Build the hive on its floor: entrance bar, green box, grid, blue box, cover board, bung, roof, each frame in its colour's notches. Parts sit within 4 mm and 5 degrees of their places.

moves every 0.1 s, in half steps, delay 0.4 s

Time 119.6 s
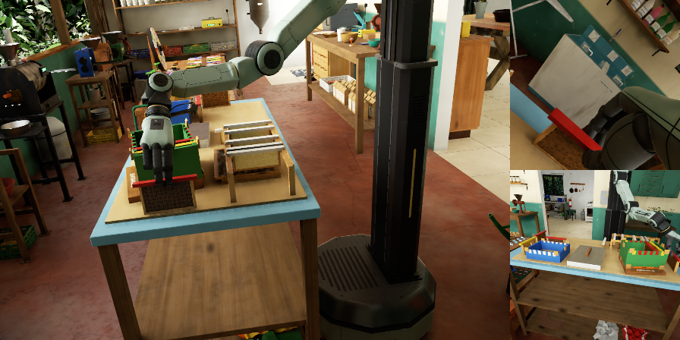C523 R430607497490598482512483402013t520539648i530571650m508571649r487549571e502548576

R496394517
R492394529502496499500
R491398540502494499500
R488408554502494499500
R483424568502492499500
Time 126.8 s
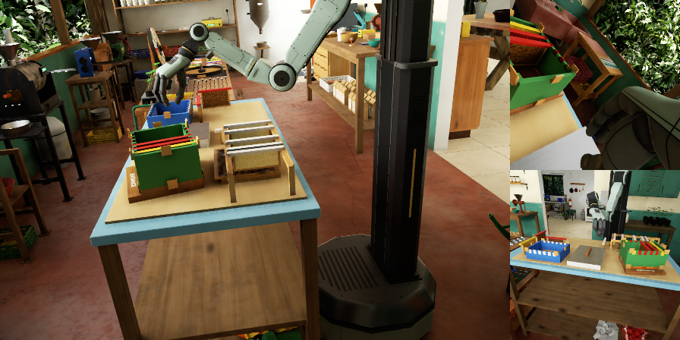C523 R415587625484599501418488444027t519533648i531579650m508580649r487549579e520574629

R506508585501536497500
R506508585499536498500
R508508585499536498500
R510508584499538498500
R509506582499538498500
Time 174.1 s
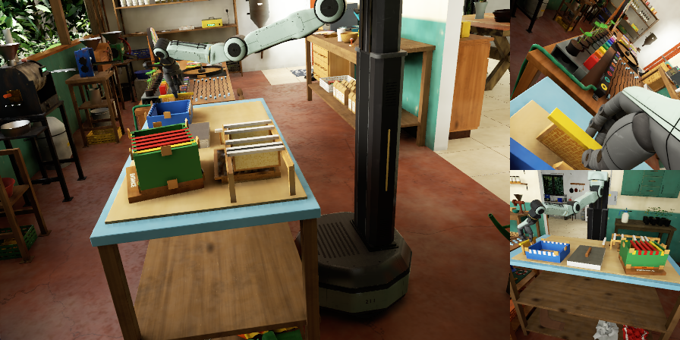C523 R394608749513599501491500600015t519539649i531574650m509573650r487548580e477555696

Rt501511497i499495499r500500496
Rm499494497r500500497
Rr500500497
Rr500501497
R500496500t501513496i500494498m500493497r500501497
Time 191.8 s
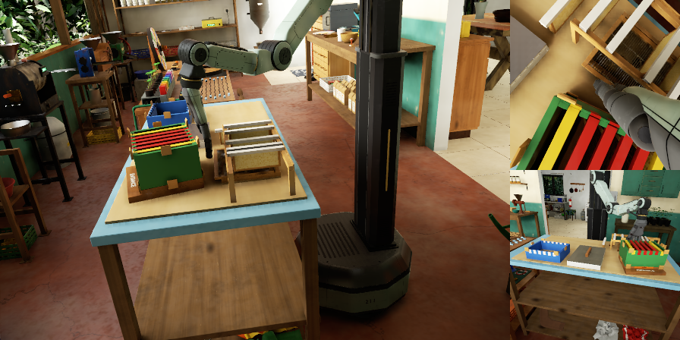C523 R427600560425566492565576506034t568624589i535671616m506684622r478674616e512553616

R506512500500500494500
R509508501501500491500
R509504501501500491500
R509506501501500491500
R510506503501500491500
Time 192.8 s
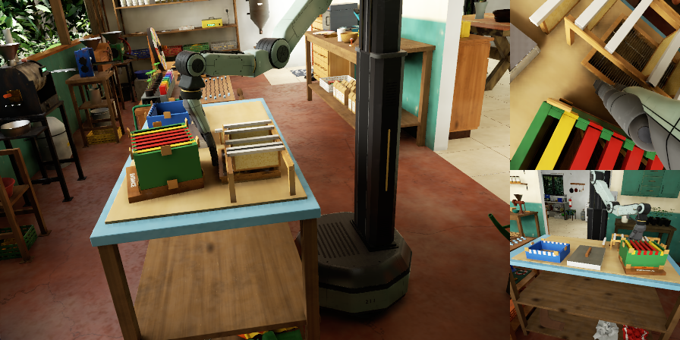C523 R430608560432573493572569507034t568624589i535671616m506683622r478674616e510551615

R513508501500500489500m500503497
R513508501500500489500
R511508502501500491500m500503496
R511506500501498491500m500503496
R511506500501498491500
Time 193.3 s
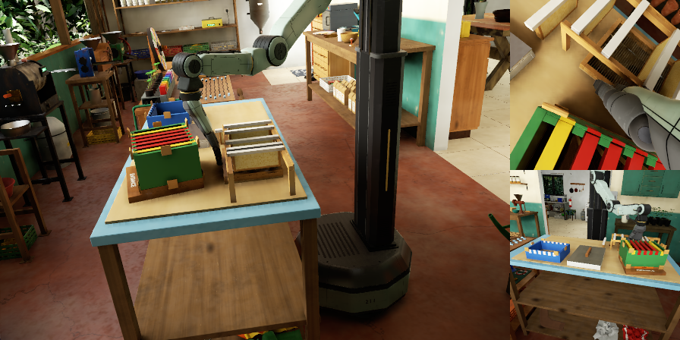C523 R433610560438578494578562508033t568624589i535671616m506682624r478674616e509549615

R509504501502500493500
R496490501500500500500m500503496
R487474499499500509500
R482460498497500516500m500500499
R482456498499500520500m500498502
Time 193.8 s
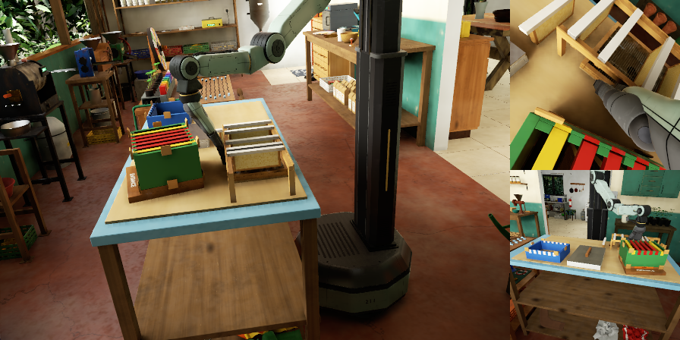C523 R436612561444583494582556509034t568624589i535671616m506683623r478674616e507546614

R484448497498500518500m500498503
R485442499499500515500
R487446500500500513500
R491456499499500509500
R496476500
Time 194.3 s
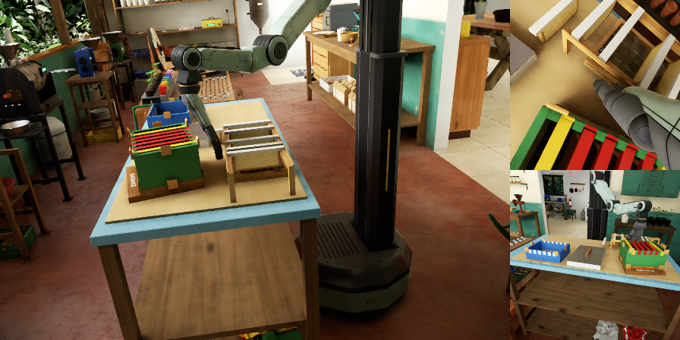C523 R432603560436576493576565508035t568624589i535671616m506684620r478674616e508548614

hold
R498500501
hold
R500496500
R500474500
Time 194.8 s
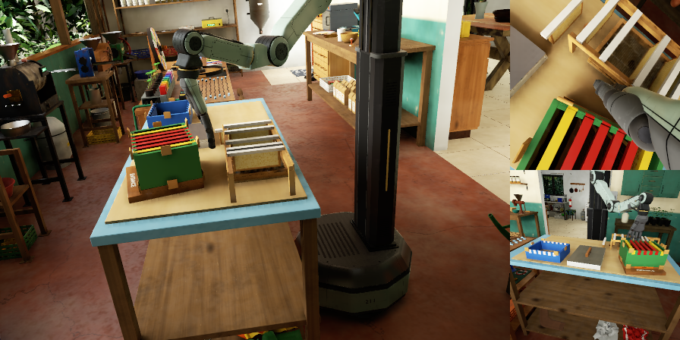C523 R429592560430571492571570508034t568624589i535671616m506684622r478674616e509549614

R500452500
R500448500
R500458500
R500474500
hold
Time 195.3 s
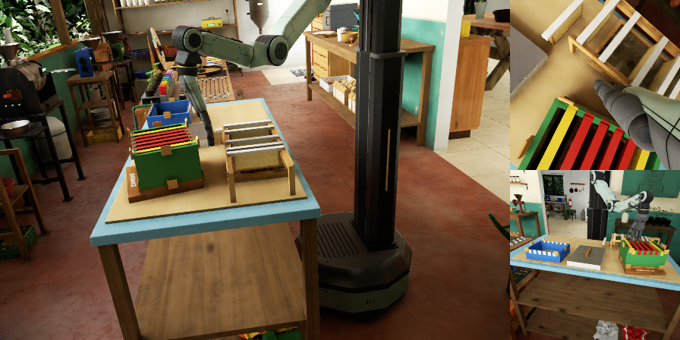C523 R429588560430571492570571508034t568624589i535671616m506684622r478674616e509548614

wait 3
Ri500499502m500498502
Rt500494507i501494507m500469523r500489511
Rt496485516i502479519m500403524r503440529
Rt486478520i503472522m501372477r507386504
Rt476478517i502470520m501404431r509388446
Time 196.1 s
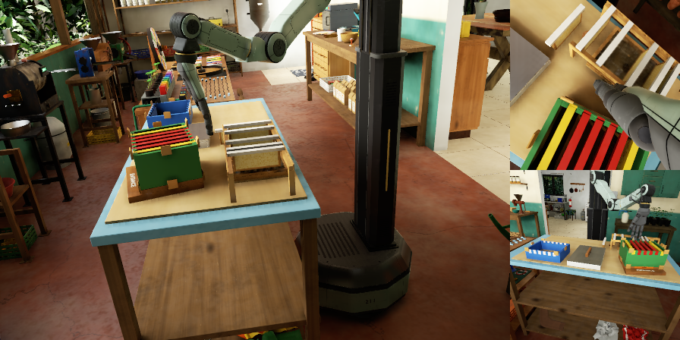C523 R429581560430571493570571508034t568624589i535671616m506684622r478674616e508546613

Rt478485508m501450435r507435431
Rt487492504i500490505
Rt496497500i499495502m500500492
Rt500497502m500501494r500501493
Rt501497500
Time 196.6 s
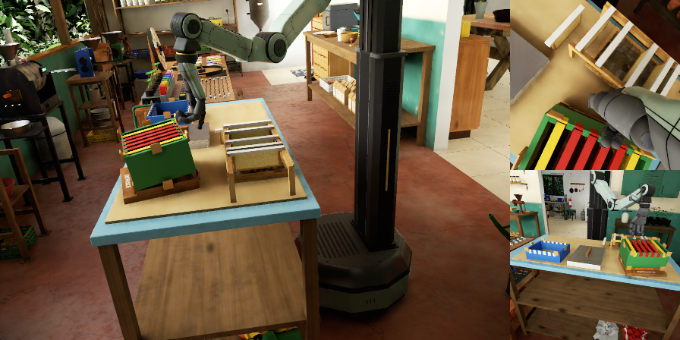C523 R430581560430571492570571508000t554603611i537643640m507552611r485558621e508546613

R500494500t500498500
R498482501e500482500
R498466501e500466500
R500454500e500458500
R503450501e499458498
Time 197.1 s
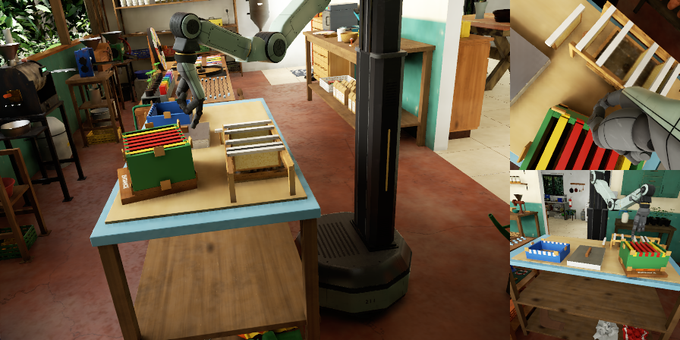C523 R429581560430571493570571507000t542594614i537632645m507548577r487545572e508546613

R502454499e500460500
R500462500e502462499
R498466501e500462500
R498462501e500462500
R501462502e500464500
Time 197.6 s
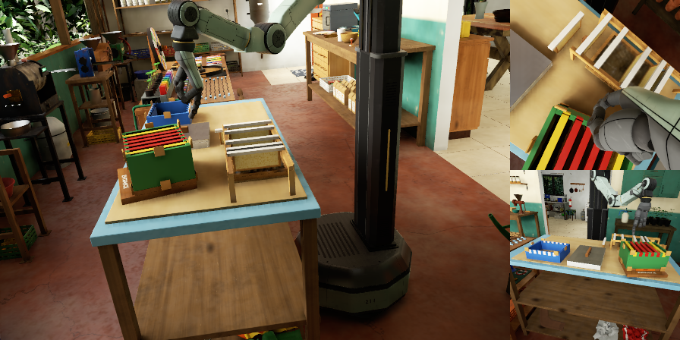C523 R429571560430571493570571507000t541594613i537632645m507548577r487545571e507537612

R503462501e502464499
R500462500e502462499
R500462500e500462500
R500466500e502462499
R500474500e503464501
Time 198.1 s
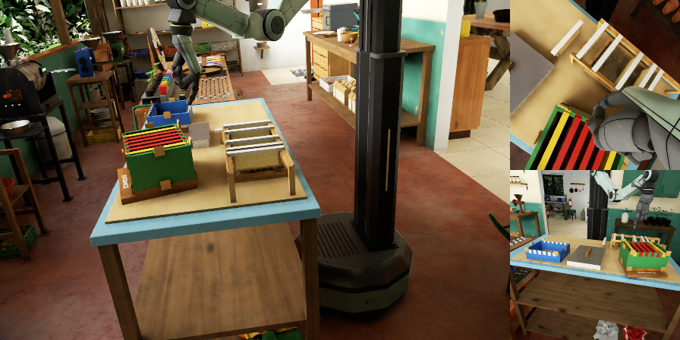C523 R429561560430571493570571508000t541594613i537632645m507548577r487545571e507527612

R500486500e503478501
hold
hold
hold
hold
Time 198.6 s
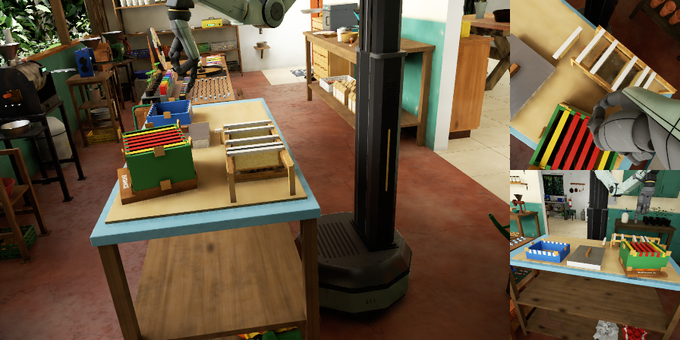C523 R429551560430571493570571507000t541594613i537632645m507548577r487545571e508516612

R510502498499510498500
R520508497500520496500
R530512493501526491500
R535516491500532489500
R537516490498534488500
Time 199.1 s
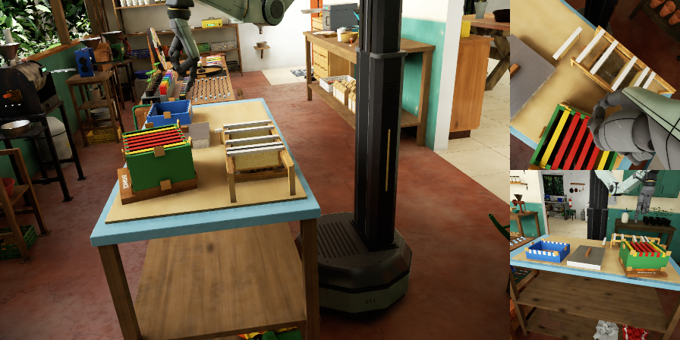C523 R429551560430571493570571508000t541594613i537632645m507548577r487545571e508516613

R536516493498534488500
R535516496498536488500
R537516495496536489500
R537516495494534489500
R537518495494534489500
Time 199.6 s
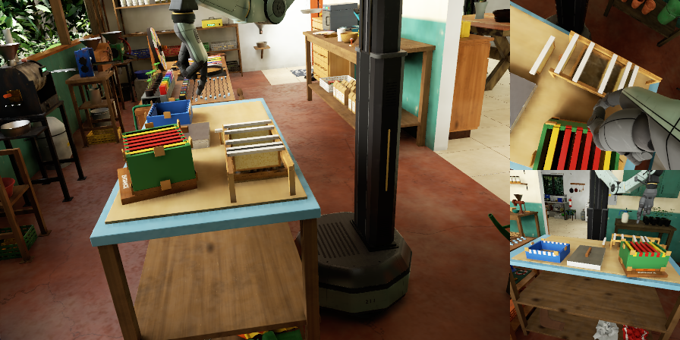C523 R437555559436576510575565488000t541593613i537632645m507548577r487545571e509514610

R537518495494534489500
R535518497494534489500
R536518499494534489500
R536516499492534490500
R536518499490536491500
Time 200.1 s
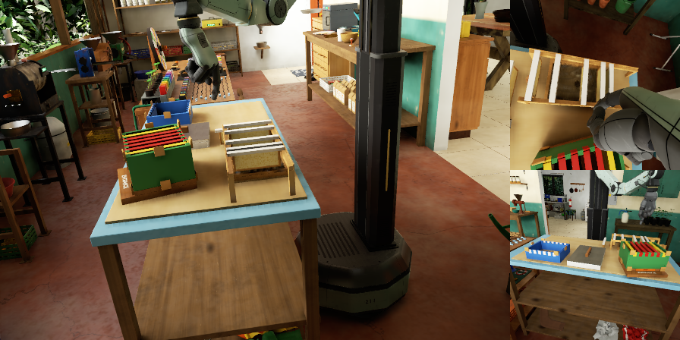C523 R448560558450583526573556461000t541593613i537632645m507548577r487545571e510516610

R533516498490536491500
R534518500491534493500
R535518502491534493500
R537518501489534493500
R535516502490534495500
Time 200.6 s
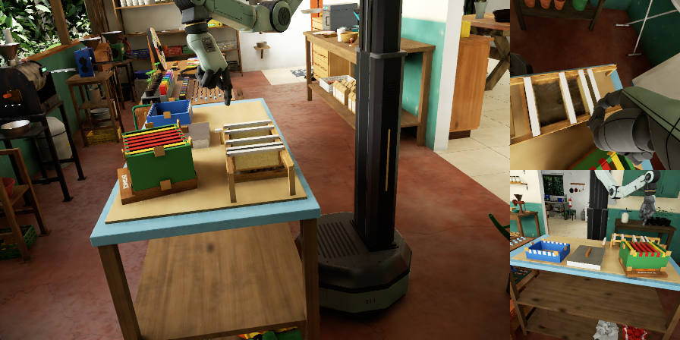C523 R459565558469589534560546434000t541593613i537632645m507548577r487545571e513523614

R535518502490534495500
R535518502490536495500
R537518503488536496500
R537518503489534498500
R536518504489534498500
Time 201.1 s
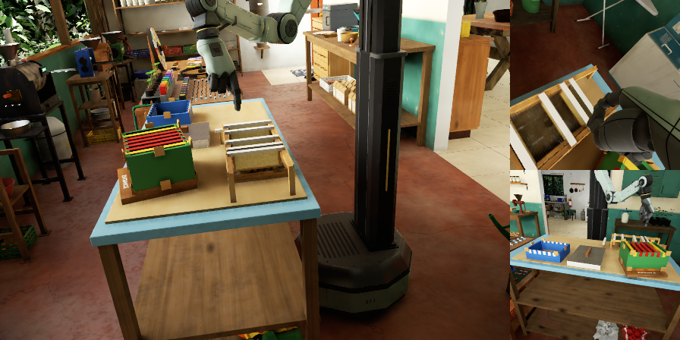C523 R468570558484593533540537416000t541593613i537632645m507548577r487545571e519533620

R536518504489534500500
R538518505489534500500
R538518505489534500500
R536518506488534502500
R536518506488534502500
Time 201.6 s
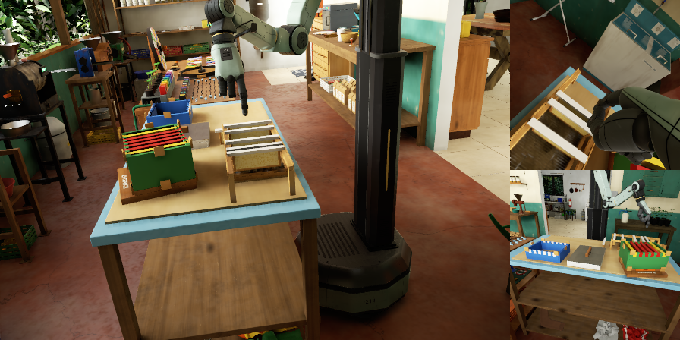C523 R480575558498597525507525403000t541593613i537632645m507548577r487545571e529544629

R539518507488536502500
R539518507491536504500
R538518505491534505500
R538518505489534506500
R539518507489534506500
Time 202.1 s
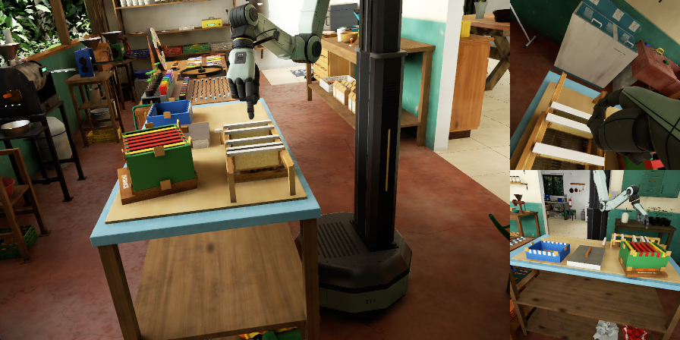C523 R490580559504599514474514404000t541593613i537632645m507548577r487545571e543554640

R539518507489534506500
R538518505492534507500
R538520505493534509500
R539520507493534509500
R539518507493534509500
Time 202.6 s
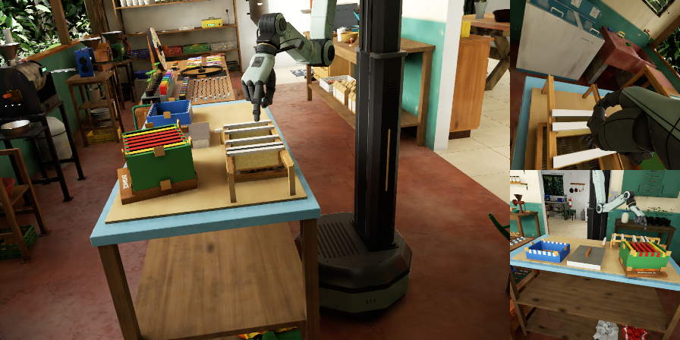C523 R501585560502600503443503418000t541593613i537632645m507548577r487545571e557560651

R538516505493536509500
R538518505493536509500
R538520505495534508500
R538520505497534510500
R538518505497536510500
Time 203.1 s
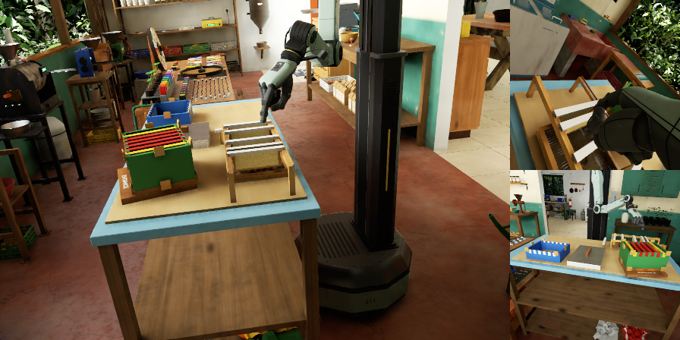C523 R510590561495600496422493438000t541593613i537632645m507548577r487545571e567563661

R538516505497536510500
R538518505498534511500
R538518505500534511500
R538518505500534511500
R536522504500534511500
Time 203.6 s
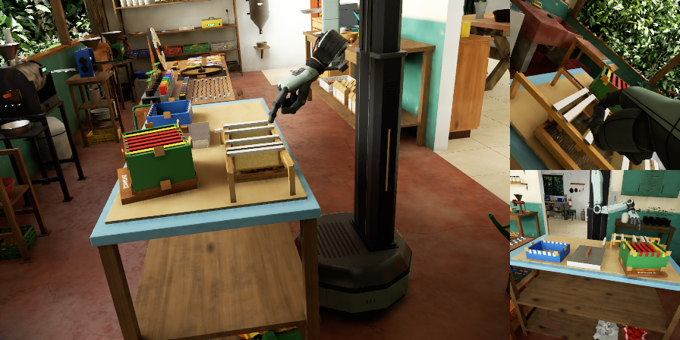C523 R521595563482598494406481471000t541593613i537632645m507548577r487545571e570563662

R534534504502534510500
R531548503503530507500
R518570502501516504500
R503584501
R488574502
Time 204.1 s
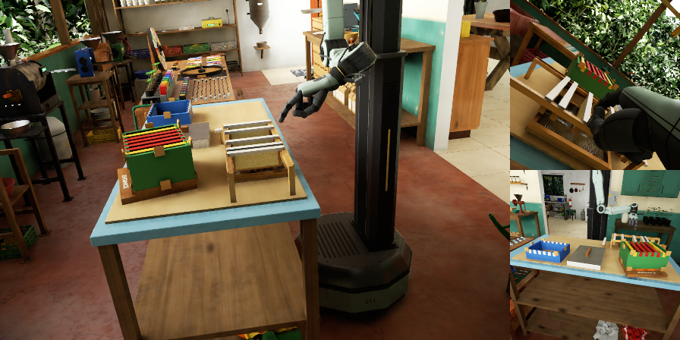C523 R530599564471596499404471500000t541593613i537632645m507548577r487545571e572562653

R478554504
R474540505499500498500
R476530505
R486516503
R496504501
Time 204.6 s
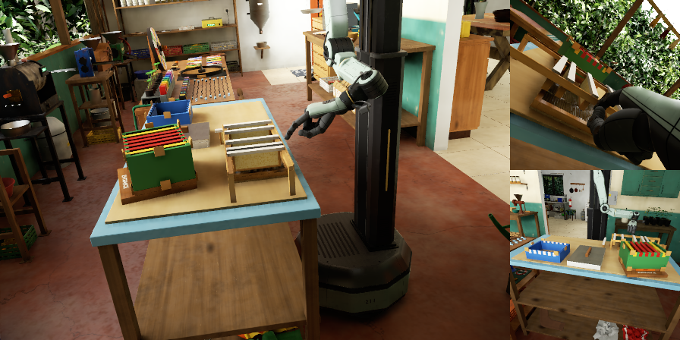C523 R534618565466594505408465516000t541593613i537632645m507548577r487545571e574560646

hold
hold
R491514504
R482526504
R485526506502500499500
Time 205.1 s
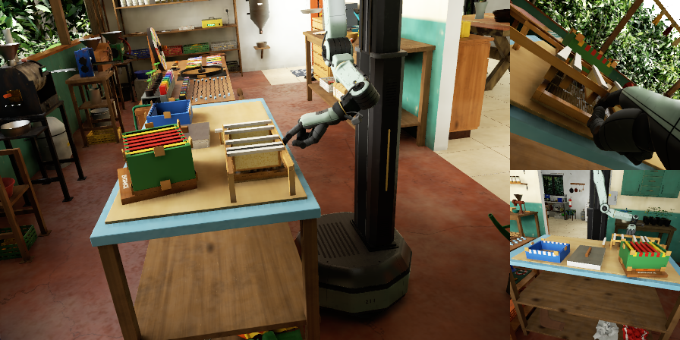C523 R529625566467594505407466516000t541593613i537632645m507548577r487545571e572560646

R495518504
R511508502
R525504504
R531502503500500500500i500498501
R531502503i500497501
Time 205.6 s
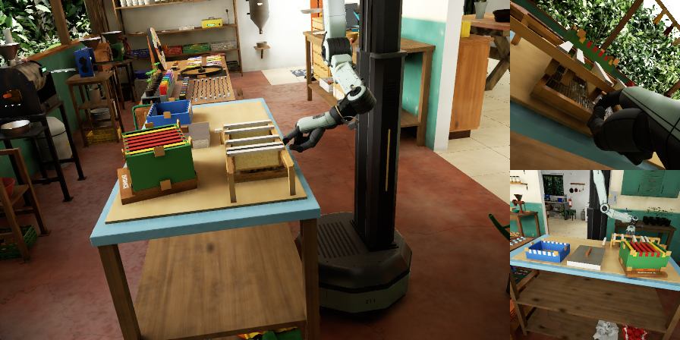C523 R526629567467594506407466516000t541593613i537632645m507548577r487545571e572560645

R530500501
R530500501i500496502
R531500503
R529502504i500496502
R529502504
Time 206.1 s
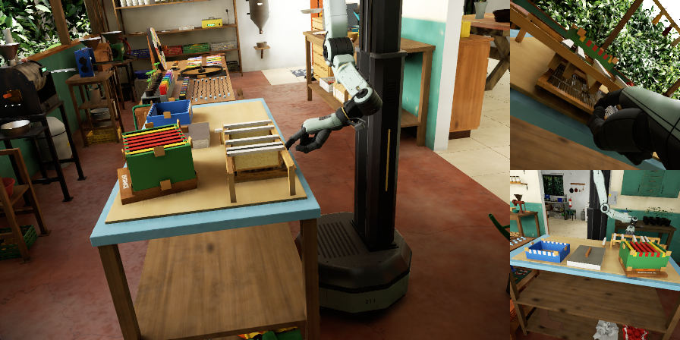C523 R532630568466594506408465516000t541593613i537634644m507548577r487545571e573560645

R529500502
R528500500
R524500502i499499500
R503498501
R482494498i500501499
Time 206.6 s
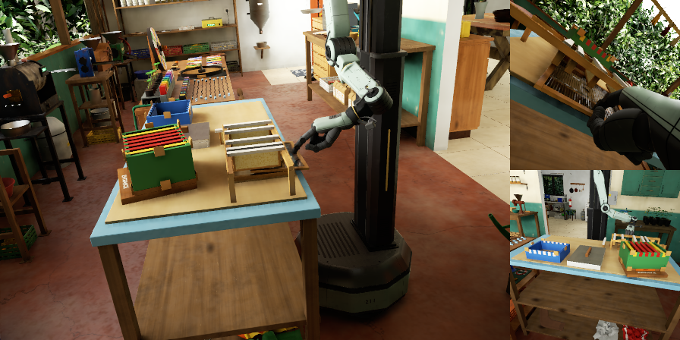C523 R541630569466594506408465516000t541593613i537631646m507548577r487545571e575560645

R480482499i500502499
R491468499
R497468499
R498474501i500501500
R499486503
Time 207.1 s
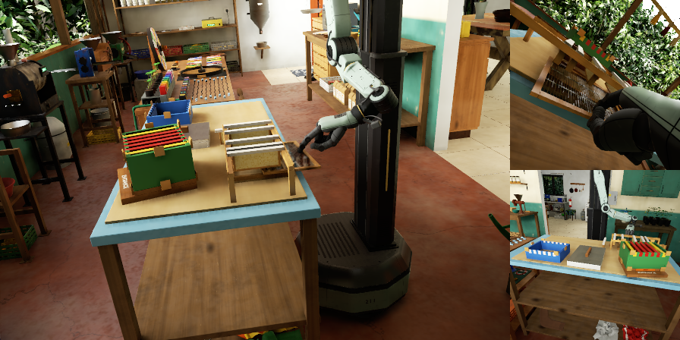C523 R544630569466594506407466516000t541593613i536629646m507548577r487545571e576560645

hold
R500500500
hold
R502498499
R509486501
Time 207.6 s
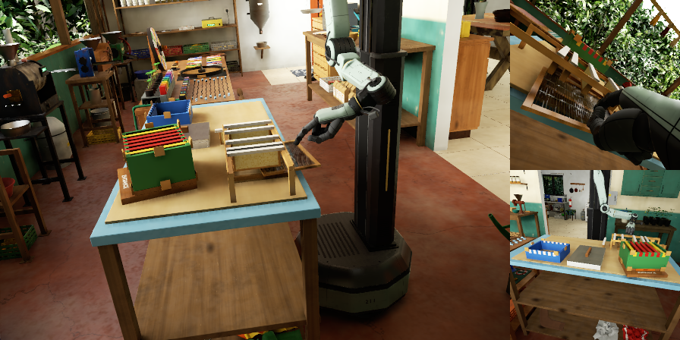C523 R542623569467594506407466516000t541593613i537632645m507548577r487545571e575560647

R515470501
R518458502
R520454503
R516460503
R509470501
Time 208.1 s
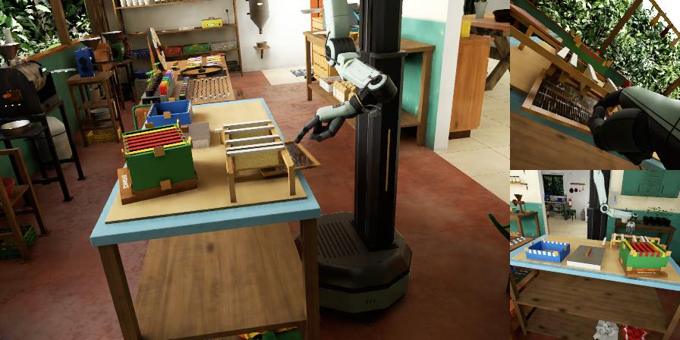C523 R543621569466594506407466516000t541593613i537632645m507548577r487545571e575560647

R502484499
hold
hold
hold
hold
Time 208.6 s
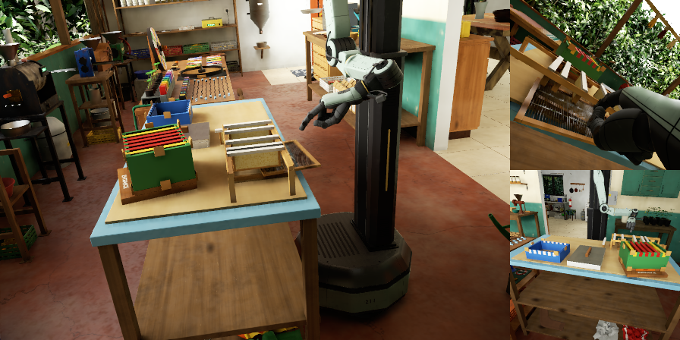C523 R547610569466594506407466516000t541593613i537632645m507548577r487545571e576561649

Rt500492509i499499500m500499505
Rt496468527i497497502m500499526r500501502
Rt489428537i495495503m500531562r500502505
Rt484411526i495492504m501569565
Rt483430509i497496502m501568542r500502505
Rt487458496m501545511r500502505
Rm501522500
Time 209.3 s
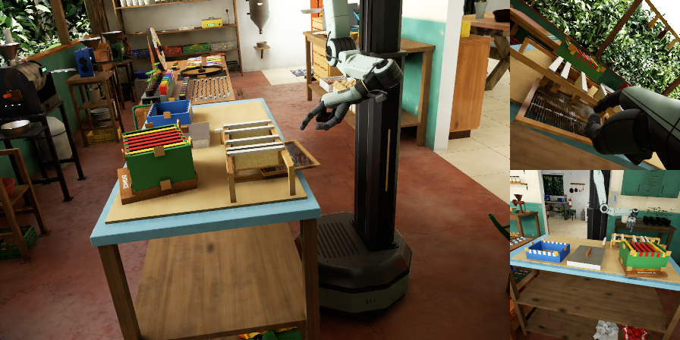C523 R547610569466594506407466516000t540575632i535630646m507545594r487545572e576561649

hold
hold
R498500501499492498500t500503501i500494501m500496500
R496500501499482496500t500507501i500491501m500491500
R494500502500472494500t500510501i500489501m500488500
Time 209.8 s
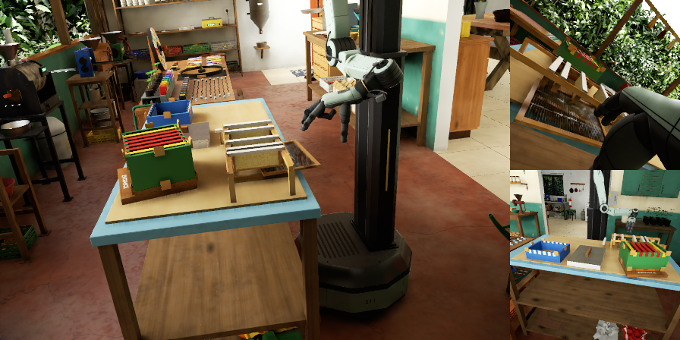C523 R547610569466594506407466516115t520489648i531626649m508622650r487548580e576561649

R494500502499466492500t500510500i500490500m500489500
R493500503499464492500t500510500i500490500m500489500
R492500501501464491500t500510500i500489500m500489500
R492502501501466491500t500511500i500489500m500489500
R492502501501466491500t500511500i500489500m500489500
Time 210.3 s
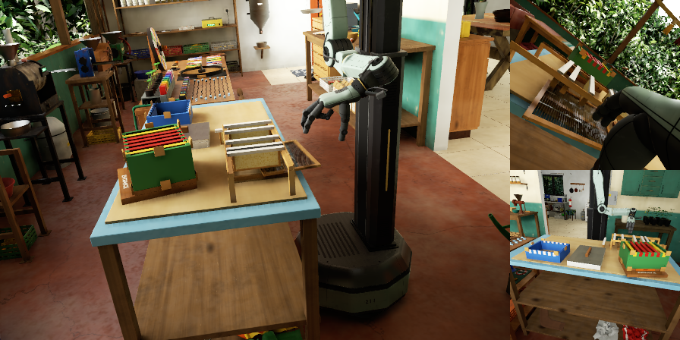C523 R546610569470595501405470501099t520496649i531615650m508615650r487549580e575562655

R492502501502464493500t500510500i500489500m500489500
R492500501502464493500t500509500i500489500m500489500
R492500501502464493500t500509500i500489500m500489500
R492502501504466492500t500509500i500495500m500495500
R493502498504466492500t500509500i500495500m500495500
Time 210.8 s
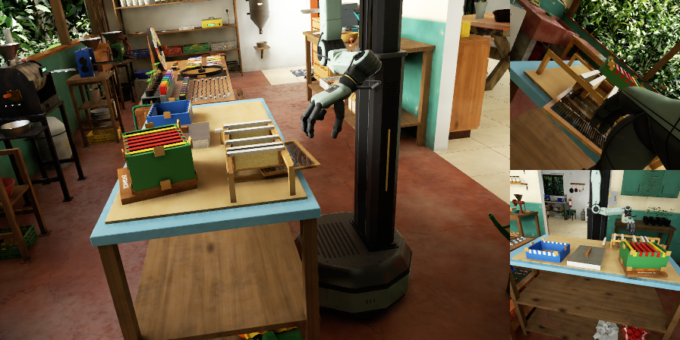C523 R545611569479598494408478468066t519512649i531597650m508598650r487549580e571563670

R493500498504464492500t500502499m500497499r500500499
R491500499504464494500i500498500m500499500r499500500
R491502499504466494500t500502500m500499500
R493502498506466493500t500504500i500498500m500499500
R493500498507464495500t501510499i499495499m500495499r500500497
